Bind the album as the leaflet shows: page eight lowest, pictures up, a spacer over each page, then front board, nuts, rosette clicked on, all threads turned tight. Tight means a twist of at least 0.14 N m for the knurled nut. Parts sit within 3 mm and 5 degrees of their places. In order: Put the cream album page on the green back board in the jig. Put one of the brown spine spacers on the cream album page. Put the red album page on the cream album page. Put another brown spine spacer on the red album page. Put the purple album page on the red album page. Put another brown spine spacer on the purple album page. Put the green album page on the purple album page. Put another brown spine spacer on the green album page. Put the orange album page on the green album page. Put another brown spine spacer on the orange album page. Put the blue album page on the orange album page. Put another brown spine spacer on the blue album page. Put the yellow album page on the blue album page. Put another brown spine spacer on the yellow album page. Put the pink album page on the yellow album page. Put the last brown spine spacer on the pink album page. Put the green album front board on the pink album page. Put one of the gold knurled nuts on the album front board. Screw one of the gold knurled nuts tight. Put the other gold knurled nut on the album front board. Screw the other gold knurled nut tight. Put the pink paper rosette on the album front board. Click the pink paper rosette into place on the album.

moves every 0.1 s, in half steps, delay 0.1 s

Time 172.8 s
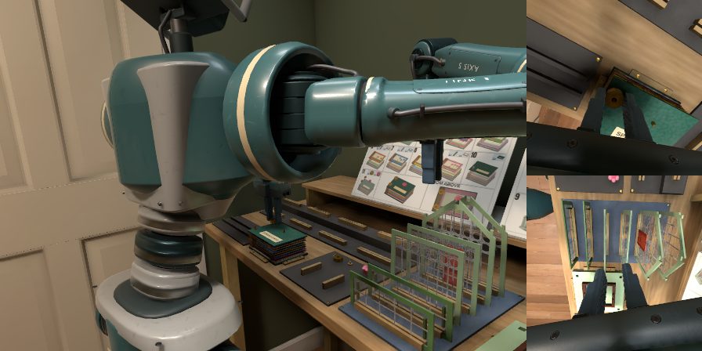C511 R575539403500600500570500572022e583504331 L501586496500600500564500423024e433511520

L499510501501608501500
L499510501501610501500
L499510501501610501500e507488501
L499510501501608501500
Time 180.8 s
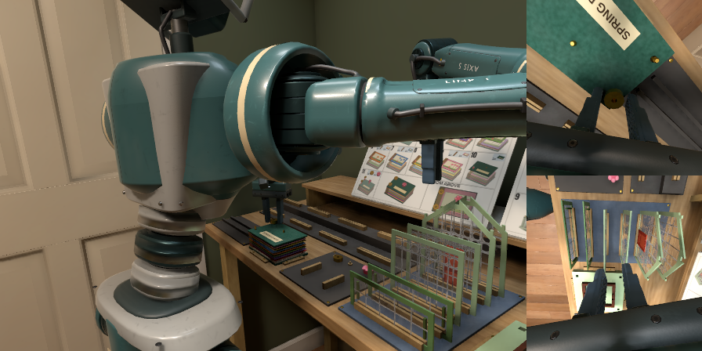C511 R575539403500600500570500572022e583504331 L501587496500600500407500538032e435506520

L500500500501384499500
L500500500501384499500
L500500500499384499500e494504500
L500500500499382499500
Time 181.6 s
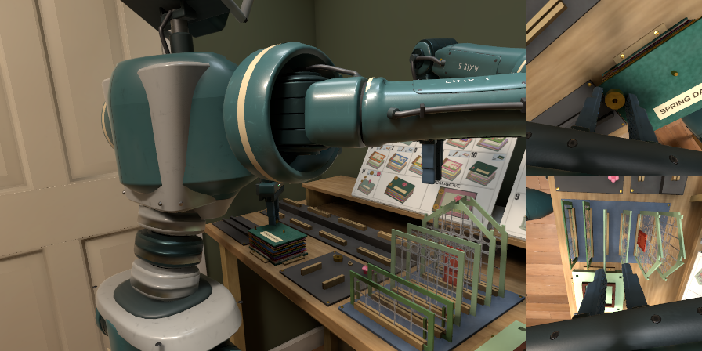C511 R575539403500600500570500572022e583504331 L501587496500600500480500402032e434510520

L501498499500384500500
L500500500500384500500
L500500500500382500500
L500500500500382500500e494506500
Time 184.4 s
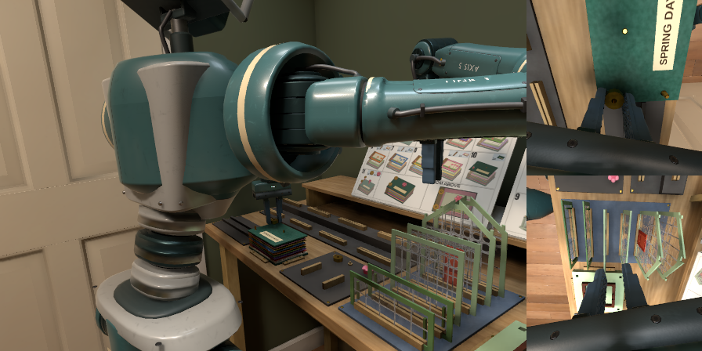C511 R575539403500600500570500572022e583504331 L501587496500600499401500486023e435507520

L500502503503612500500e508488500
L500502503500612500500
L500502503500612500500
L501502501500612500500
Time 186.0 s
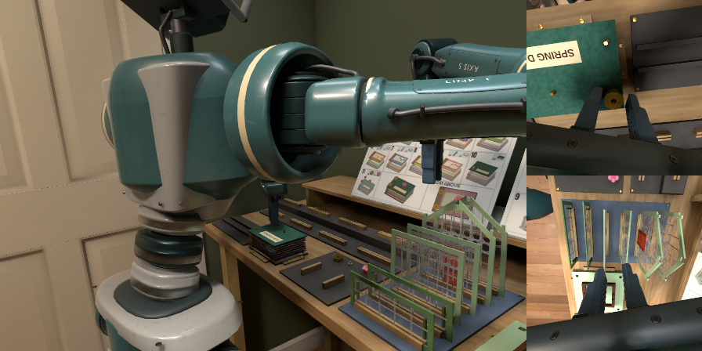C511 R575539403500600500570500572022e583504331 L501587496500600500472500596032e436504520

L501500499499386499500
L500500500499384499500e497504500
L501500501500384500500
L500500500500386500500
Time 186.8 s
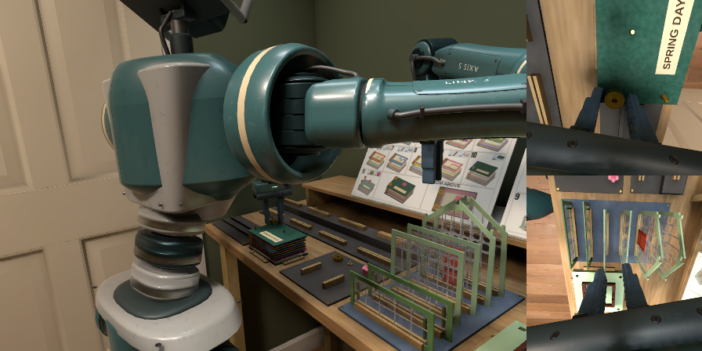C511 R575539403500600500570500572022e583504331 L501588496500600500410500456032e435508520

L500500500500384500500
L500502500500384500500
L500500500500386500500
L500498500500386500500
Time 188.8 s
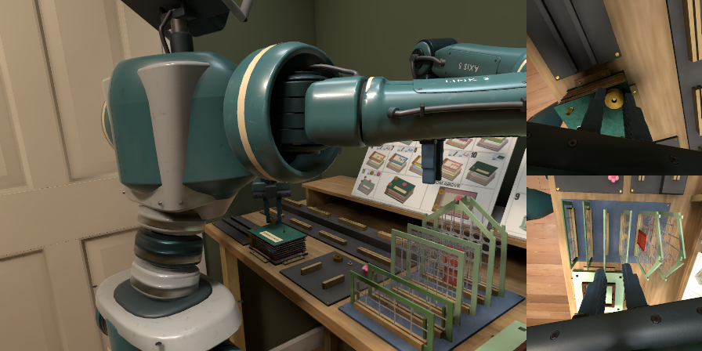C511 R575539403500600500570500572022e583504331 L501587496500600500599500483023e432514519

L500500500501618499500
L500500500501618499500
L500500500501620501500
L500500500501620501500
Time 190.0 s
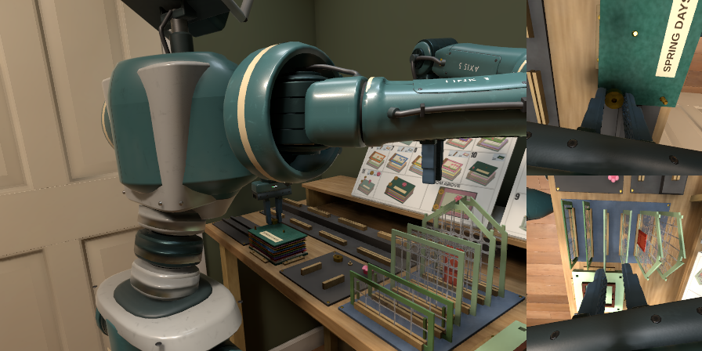C511 R575539403500600500570500572022e583504331 L501587496500600499404500472023e434507520

L500500503501620501500e504488501
L500500503500620500500
L500500503500618500500
L501500501503610500500e508488500
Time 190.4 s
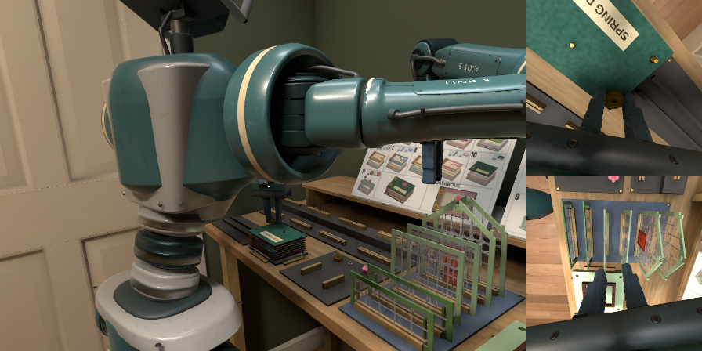C511 R575539403500600500570500572022e583504331 L501587496500600499419500558023e435505520

L501500501503570500500
L501500501500526500500
hold
hold
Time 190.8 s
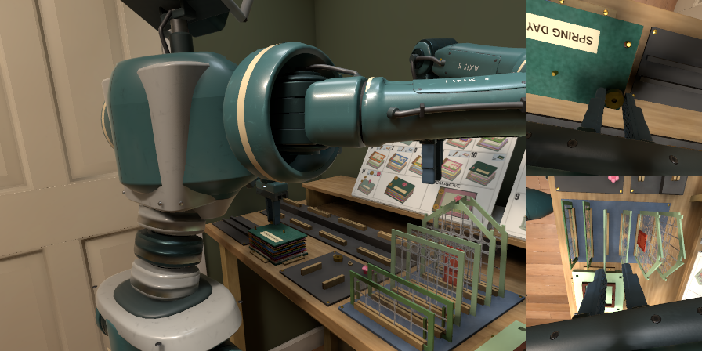C511 R575539403500600500570500572022e583504331 L501587496500600500450500586023e436504520

L501500501500450500510
L501500501500400500509
L500500500500382500500
L499500499500384500500e497504500
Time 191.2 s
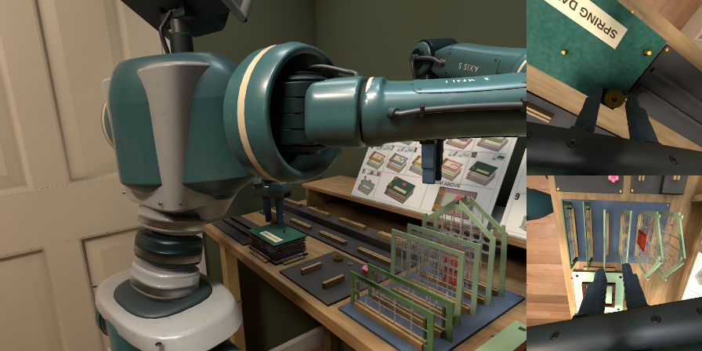C511 R575539403500600500570500572022e583504331 L501587496500600500416500554032e436505520

L500500500501384499500
L500500500501384499500
L499500499499384499500
L500500500499384499500e494506500
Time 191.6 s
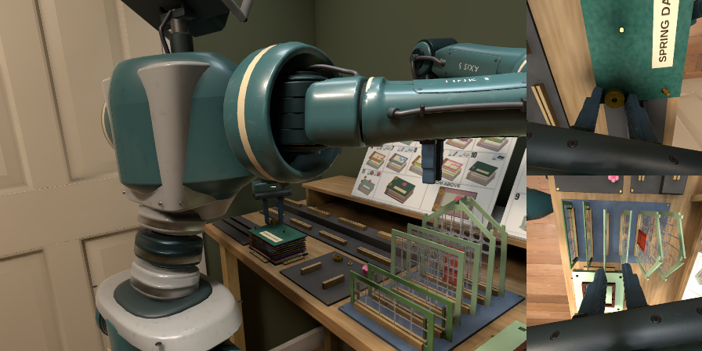C511 R575539403500600500570500572022e583504331 L501587496500600500405500470032e435507520

L500500500500382500500
L500500500500384500500
L500500500500384500500
L500500500500382500500e497504500
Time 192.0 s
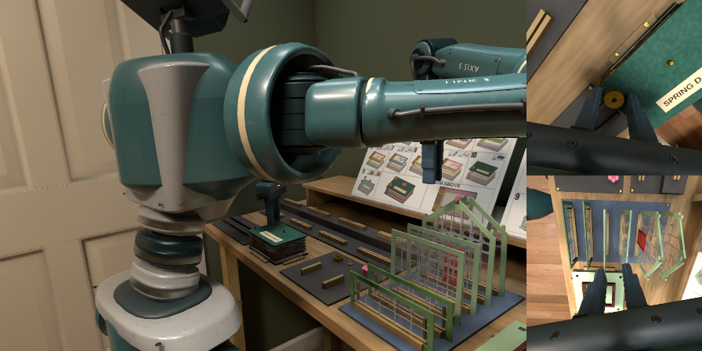C511 R575539403500600500570500572022e583504331 L501587496500600500463500407032e434509520

L500500500500382500500
L501500501500384500500
L500500500500384500500
L500500500500384497500
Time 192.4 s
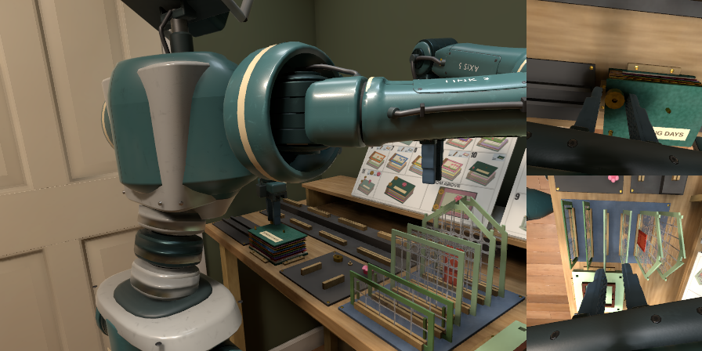C511 R575539403500600500570500572022e583504331 L501587496500600500548500413032e433511520

L500500500501384499500e494504500
L500500500500382500500
L500500500500382500500
L500500500500384500500
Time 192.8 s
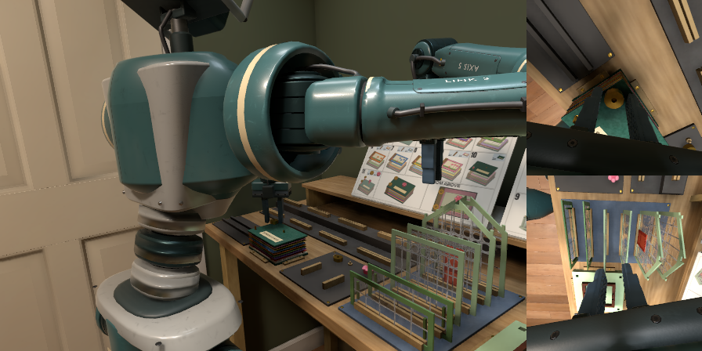C511 R575539403500600500570500572022e583504331 L501587496500600500598500482032e433513519

L500500500499384499500e499506499
L500500500499400499468
L500500500500480500500
L500500500500568500500
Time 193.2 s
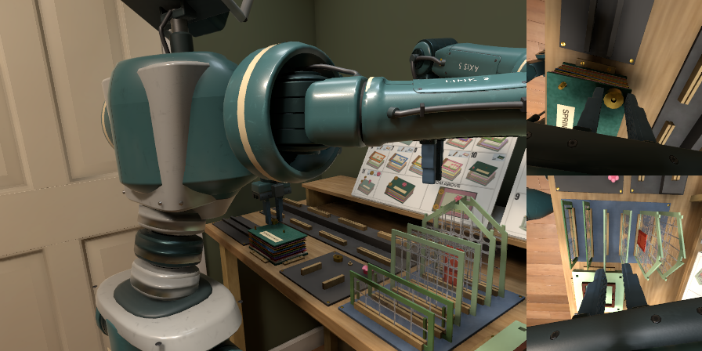C511 R575539403500600500570500572022e583504331 L501587496501600500585500553025e432515519

L500500500500608500500
L500500500501616501500e506486503
L500500500501618501500
L500500500500618500500
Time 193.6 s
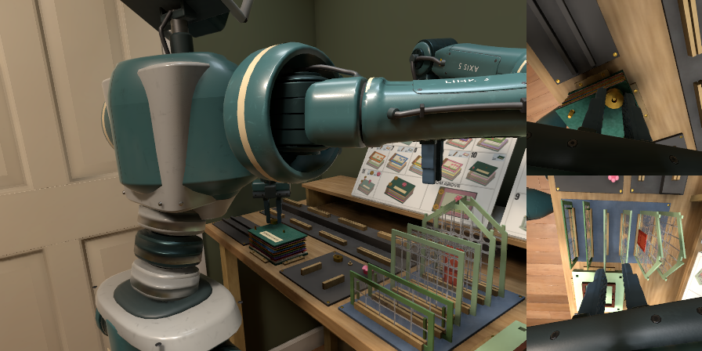C511 R575539403500600500570500572022e583504331 L501587496500600500597500477022e432513519

L500500500500616500500
L500500500500616500500e504486501
L500500500501616501500
L500500500501616501500
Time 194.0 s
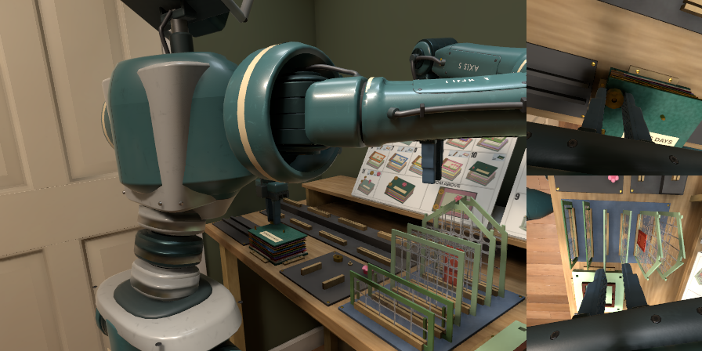C511 R575539403500600500570500572022e583504331 L501587496500600500544500410022e433511520

L499500501500616500500
L499500501500618500500e501488501
L499500501501616501500
L499500501501616501500
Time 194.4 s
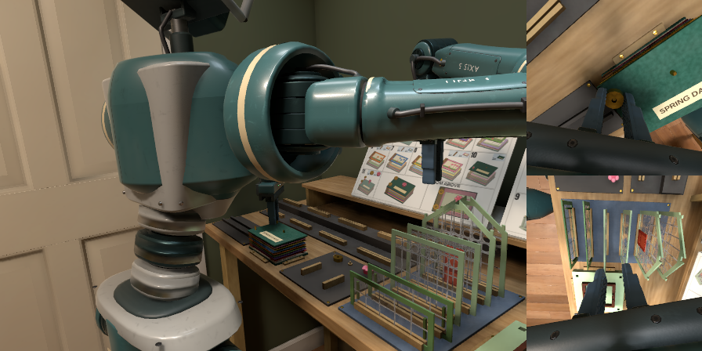C511 R575539403500600500570500572022e583504331 L501587496500600499459500409022e434509520

L499500501500616500500
L499500501500616500500e501486501
L499500501503616500500
L499500501503618500500
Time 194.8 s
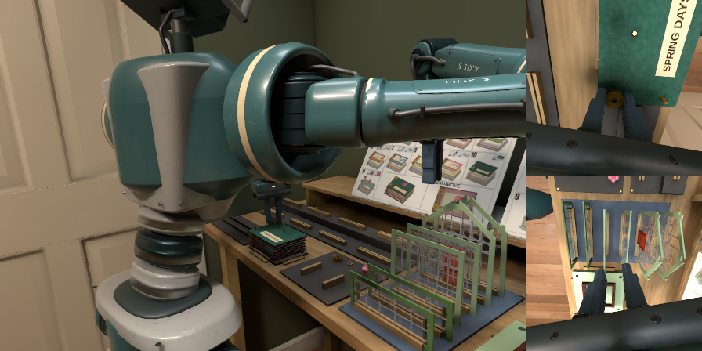C511 R575539403500600500570500572022e583504331 L501587496500600499404500473022e434507520

L500500503500618500500
L500500503500608500500e506490500
L500500503501566501500
L501500501501524501500
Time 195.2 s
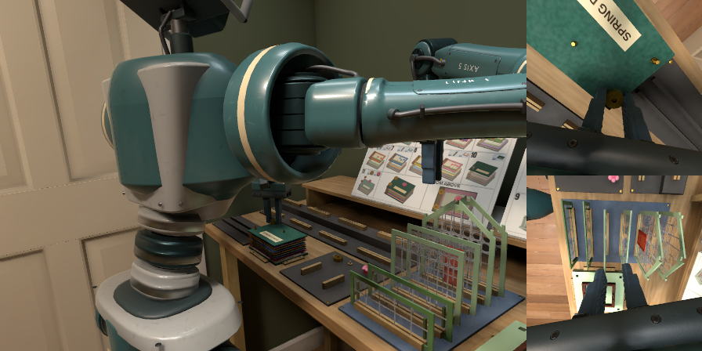C511 R575539403500600500570500572022e583504331 L501587496500600500414500551022e435505520

hold
hold
L500500503500528500500
L500500503500558500500
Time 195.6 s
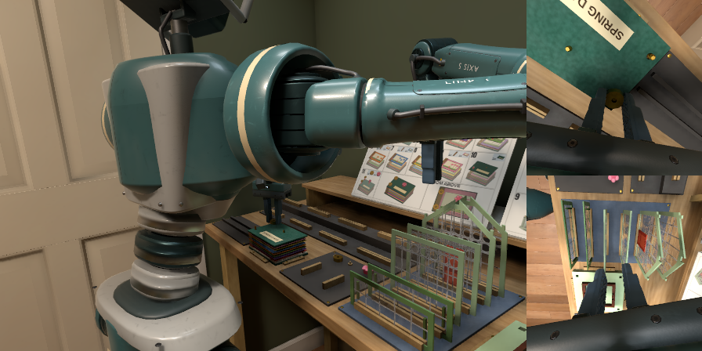C511 R575539403500600500570500572022e583504331 L501587496500600500418500558022e436505520

L501500501501568499500
L501500501501564499500
L501500501501540501500
L501500501501516501500
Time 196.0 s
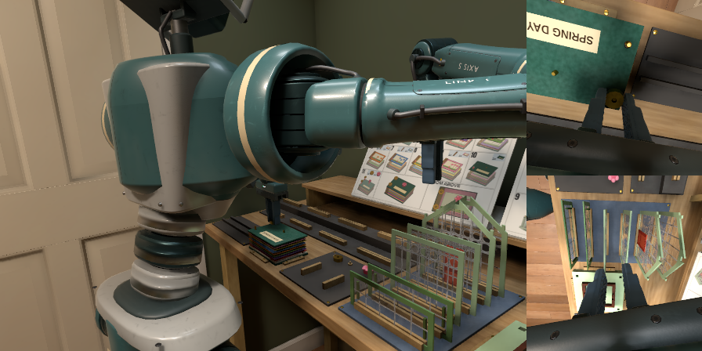C511 R575539403500600500570500572022e583504331 L501587496500600500452500588022e435505520

hold
hold
L501500501501456499510e500498500
L501500501501410499500
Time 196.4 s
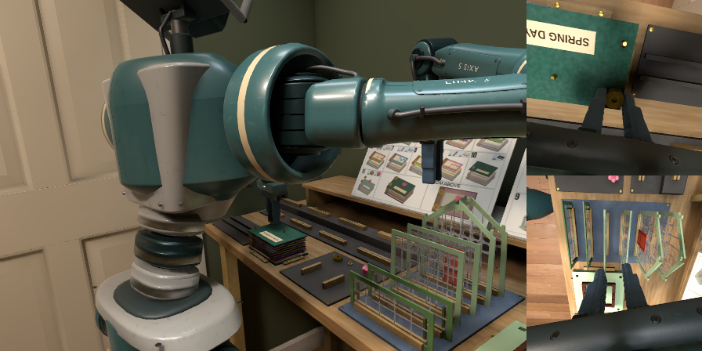C511 R575539403500600500570500572022e583504331 L501587496500600500451500587023e436504520

L500500500500394500500
L499500499500392500500
L500500500500392500500e497506500
L500500500499394499500
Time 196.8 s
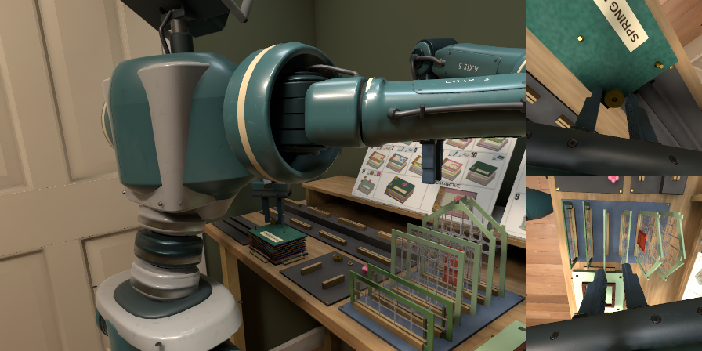C511 R575539403500600500570500572022e583504331 L501587496500600500403500526032e435506520

L500500500499394499500
L499500499500392500500e497504500
L500500500500392500500
L500500500500394500500
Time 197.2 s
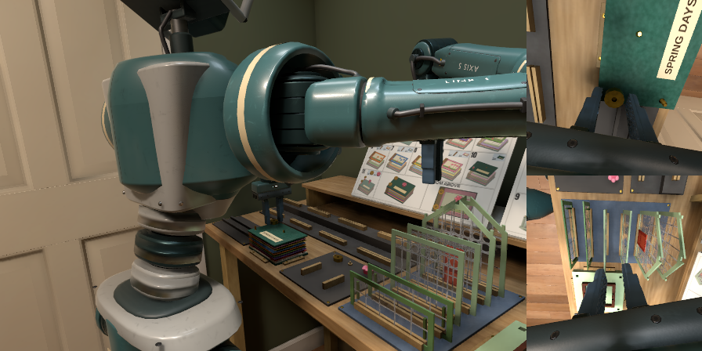C511 R575539403500600500570500572022e583504331 L501587496500600500415500448032e434507520

L500500500500392500500
L500500500500392500500e497504500
L500500500500392500500
L500500500500392500500
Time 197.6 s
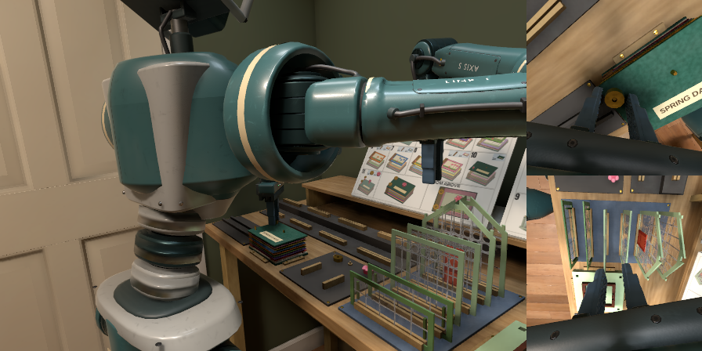C511 R575539403500600500570500572022e583504331 L501587496500600500479500402032e434509520

L500500500500392500500
L500500500501394499500
L500500500500392500500e497504500
L500498500500392500500
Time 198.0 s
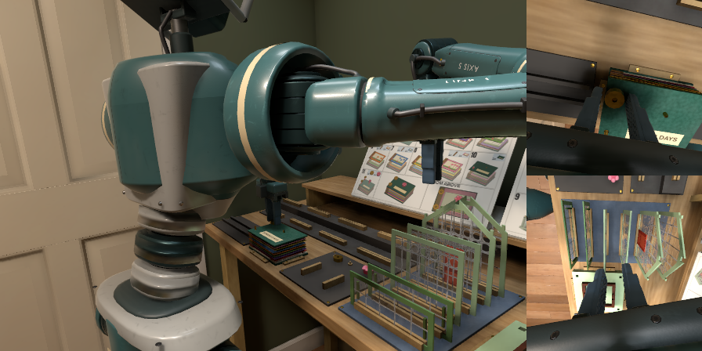C511 R575539403500600500570500572022e583504331 L500587496500600500557500418032e433511520

L500500500500394500500
L500500500500408500468
L500500500500484500500
L500500500500564500500e501490501
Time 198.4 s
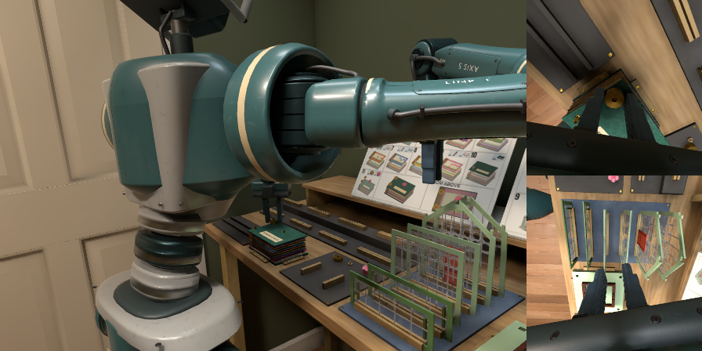C511 R575539403500600500570500572022e583504331 L501587496500600500596500471024e432513519

L500500500500602500500
L499502501500612500500
L497502500501614501500
L497502500501614501500e504488501
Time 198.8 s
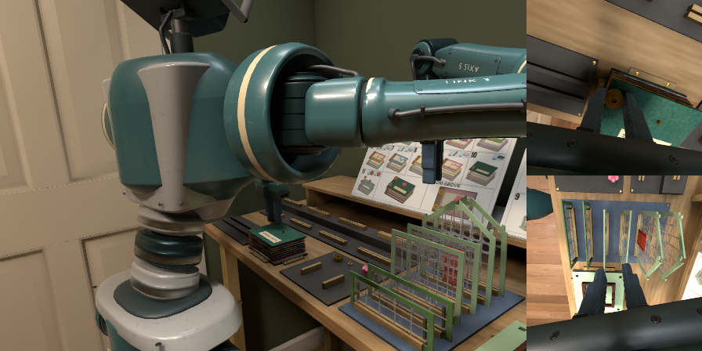C511 R575539403500600500570500572022e583504331 L501587496501600500552499414024e433512520

L499500501500612500500
L499500501501612501500
L497500503501612501500e504488501
L500500503500604500500
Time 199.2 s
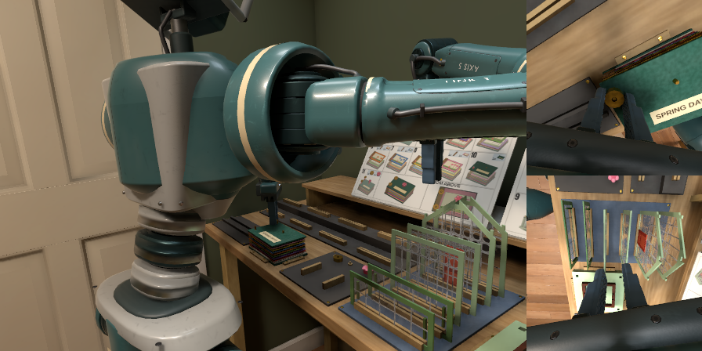C511 R575539403500600500570500572022e583504331 L501587496500600500471500404023e434510520

L501500501500566500500
hold
hold
hold
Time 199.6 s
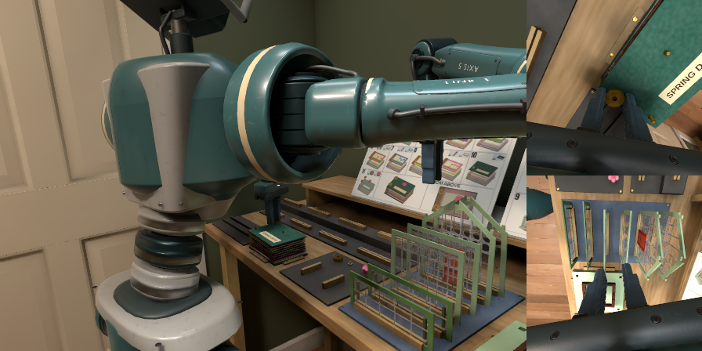C511 R575539403500600500570500572022e583504331 L501587496500600500438500422024e434508520

L500500500500544500500
L500500500500578500500
L500500500500556500500
L500500500500520500500
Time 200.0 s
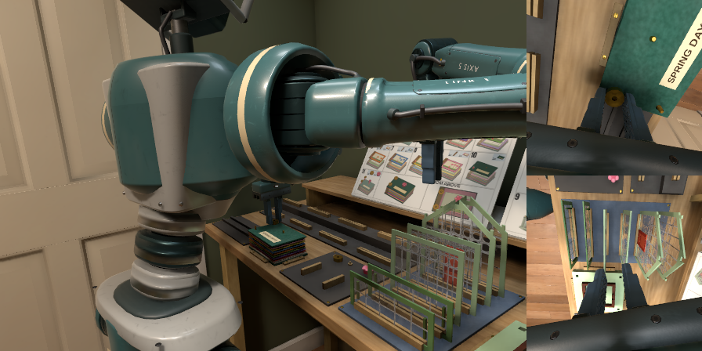C511 R575539403500600500570500572022e583504331 L501587496500600500415500447023e434508520

hold
hold
L500500500500540500500e506490500
L500502500500574500500
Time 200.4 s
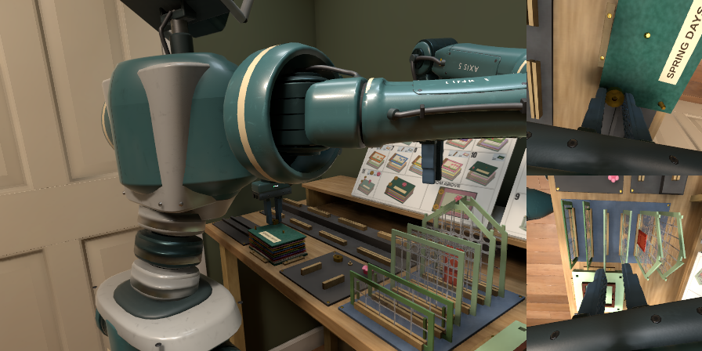C511 R575539403500600500570500572022e583504331 L501587496500600500411500454023e434508520

L500502500500556500500
L499500499500524500500
hold
hold
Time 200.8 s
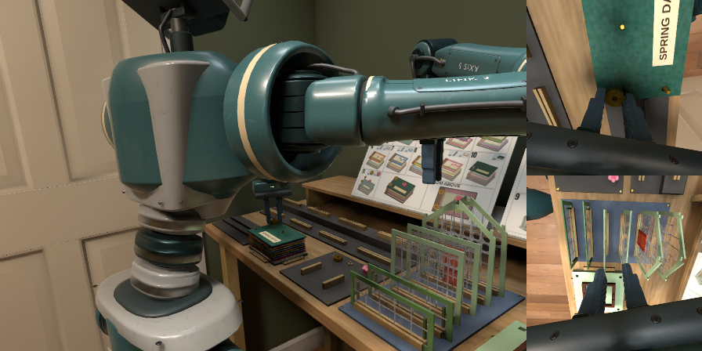C511 R575539403500600500570500572022e583503331 L501587496500600500401500484024e435506520

L499500499500502500510
L499500499500502500508
hold
hold
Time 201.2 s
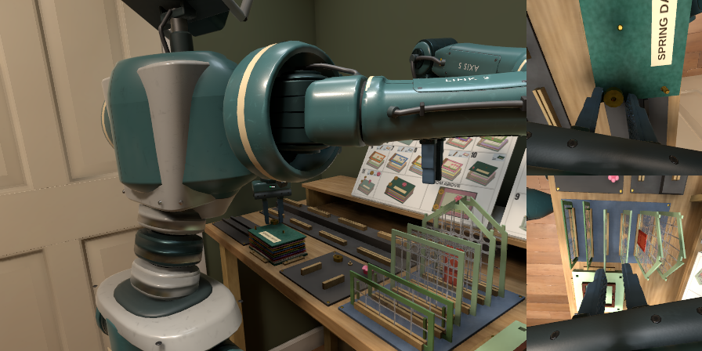C511 R575539403500600500570500572022e583503331 L501587496500600500401500485032e435506520

L501498501
L500482500
L503464497500494500500
L519464479500468500500
L539474457500440500500
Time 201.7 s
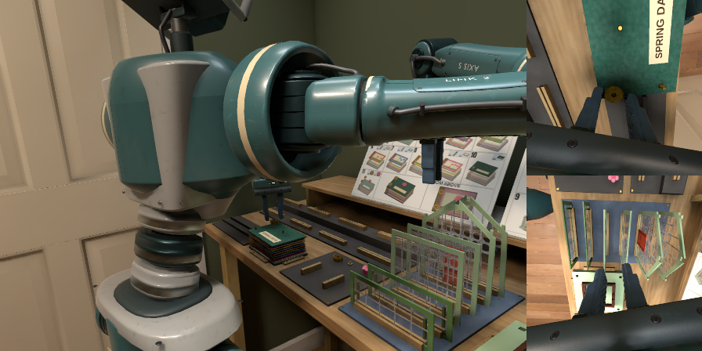C511 R575539403500600500570500572022e583503331 L501583496501600500401500484032e434505520

L554486441500418500500e572502492
L560496430500404500500e586504486
L564500426500396500500
L564500426499394499500
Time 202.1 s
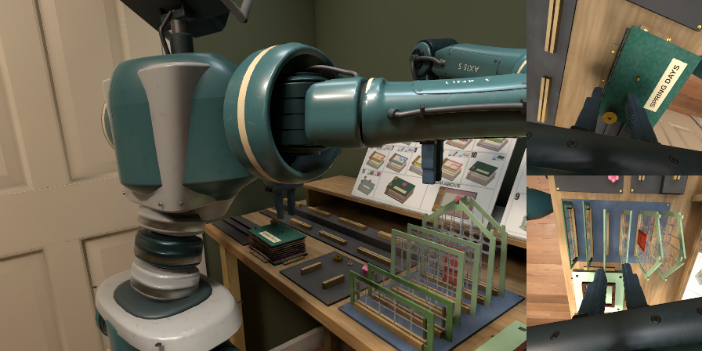C511 R575539403500600500570500572022e583504331 L511580484500600500426500433032e448505518

L564502429499396499500
L563508430500396500500
L559520437500396500500
L557530443500396497500
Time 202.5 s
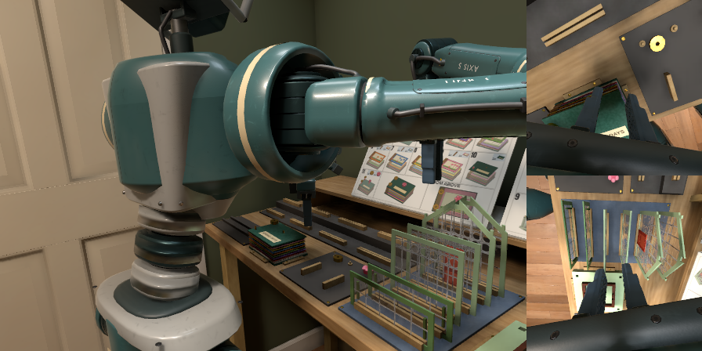C511 R575539403500600500570500572022e583504331 L525581468499600500496500400032e467509511

L551540452500400497500e553534459
L546544458499406499500e549532458
L537538468500424500500
L526526477500446500500
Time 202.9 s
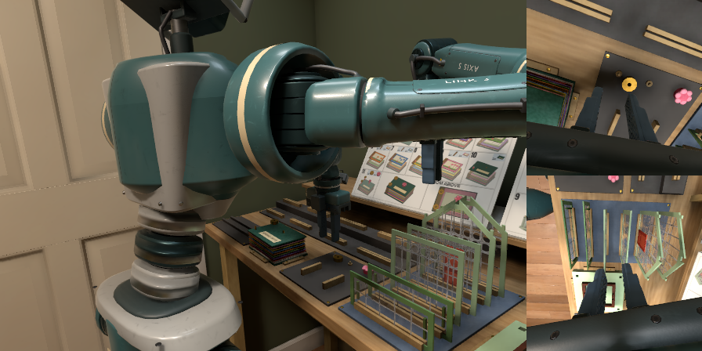C511 R575539403500600500570500572022e583504331 L537589457500600500565500424032e480517502

L514512488499472499500
hold
hold
L499500501500500500500
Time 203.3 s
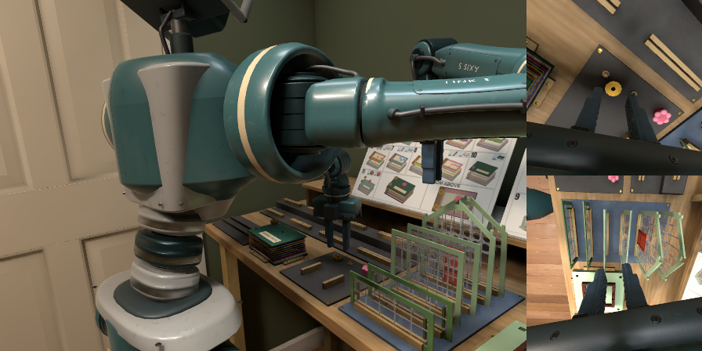C511 R575539403500600500570500572022e583504331 L541592454500600500582500443032e483520498

L500502500
L500512500
L500524500
L500528500
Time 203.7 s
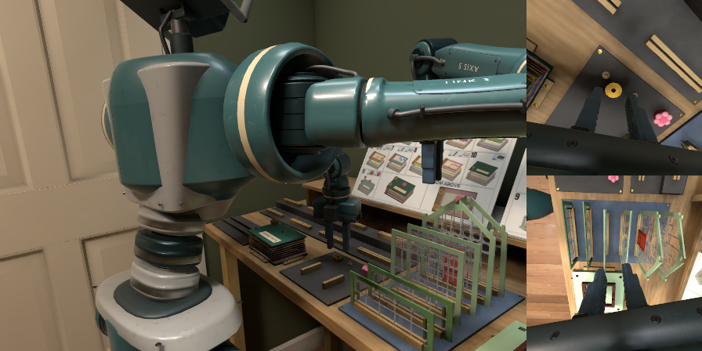C511 R575539403500600500570500572022e583504331 L541594454500600500582500443032e483520498

L499528499
L500522500
L500516500
hold
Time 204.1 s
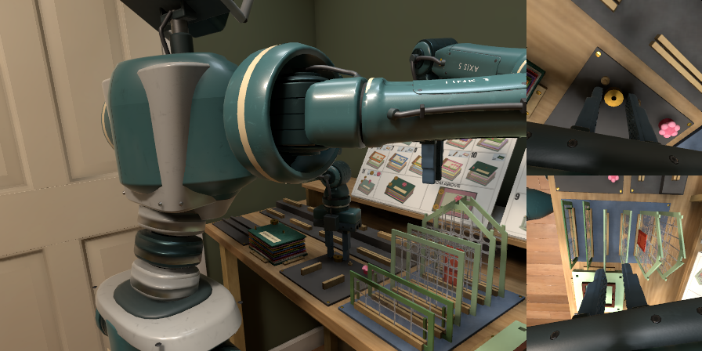C511 R575539403500600500570500572022e583504331 L540600454500600500582500443032e483523497

L500502500500500500468
hold
L500502500
hold
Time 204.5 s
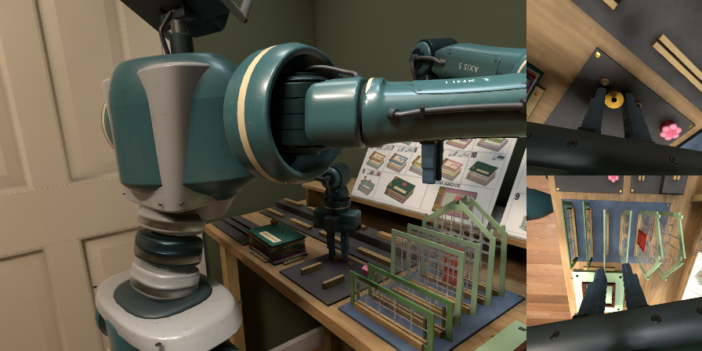C511 R575539403500600500570500572022e583504331 L540600454500600500582500443023e483524497

L500498500
L500482500
L496460502500496500500
L476448508500482500500
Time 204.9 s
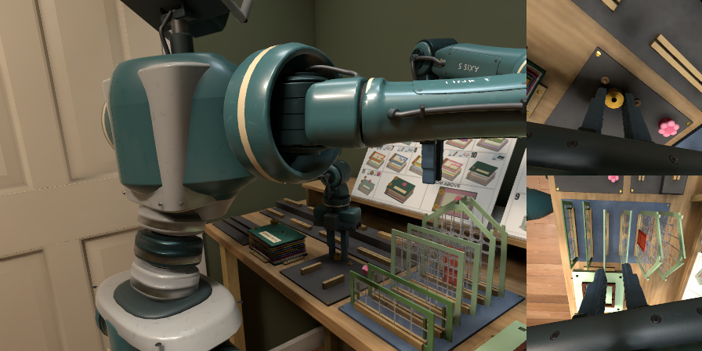C511 R575539403500600500570500572022e583504331 L540597454500600500582500443022e483523497

L454444515501464501500
L435442525501448501500
L421446531500438500500
L413464540500434500500
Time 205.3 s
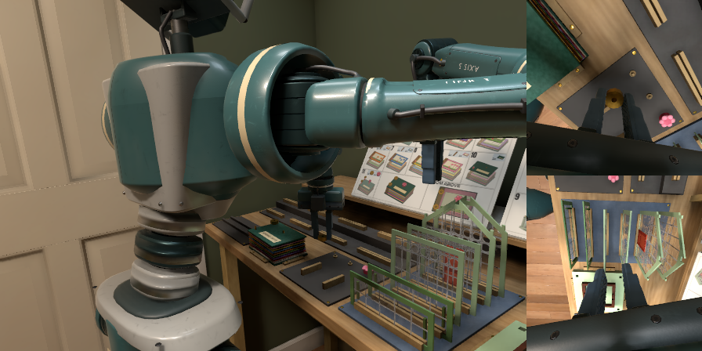C511 R575539403500600500570500572022e583504331 L529585458501600500596500471022e476517504

L410484549500434500500
L411496557499436501500
L411500560499438501500e397490534
L411502557501438501500
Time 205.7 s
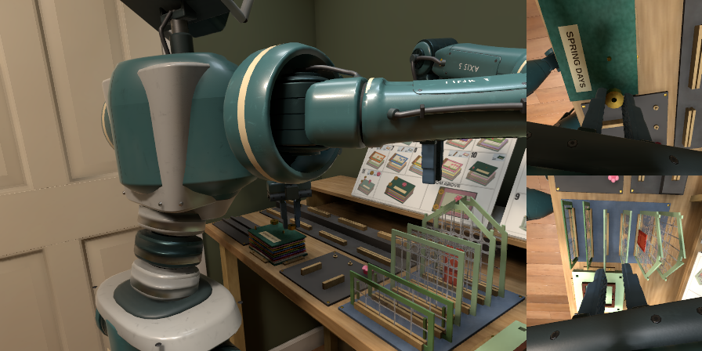C511 R575539403500600500570500572022e583504331 L510581469501600500598499520022e456515515

L416504554501442501500
L433504545499454501500
L453502531499468501500
L477500514500484500500
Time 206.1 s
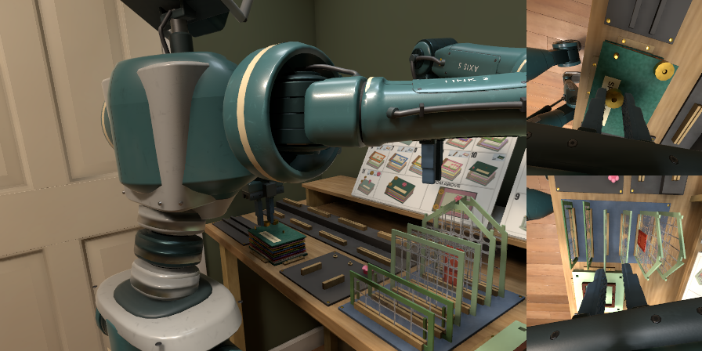C511 R575539403500600500570500572022e583504331 L493582479500600500583500556022e433514519

L493500505
hold
hold
L487504521
L474506538
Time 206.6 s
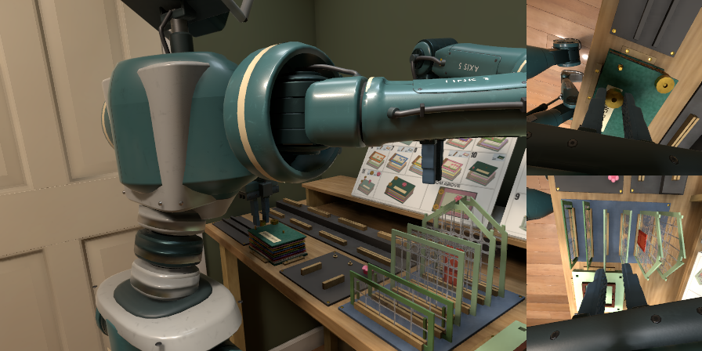C511 R575539403500600500570500572022e583504331 L491582481500600500580500559022e429514519

L475506534
L484504521501498501500
L493506510
L499508501
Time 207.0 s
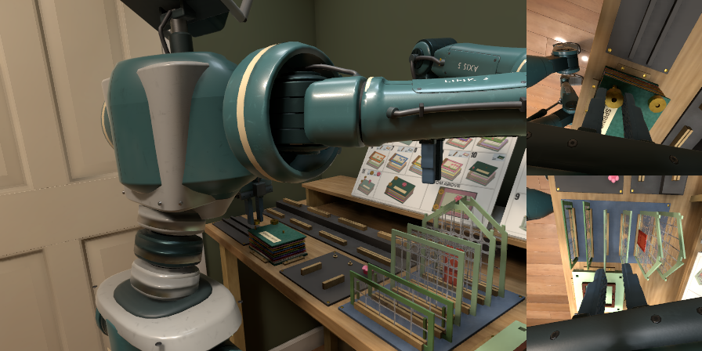C511 R575539403500600500570500572022e583504331 L487583487500600500580500560022e421513519

L500512500
L500514500
L500514500
L500514500500508500500
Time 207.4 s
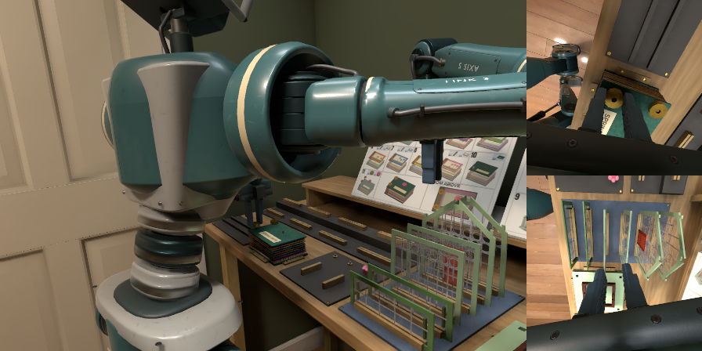C511 R575539403500600500570500572022e583504331 L487585488500600501580500560022e421514519

L501510501499546499500e501494501
L501510501500586500500e506488503
L500510500500604500500
L500510500500610500500
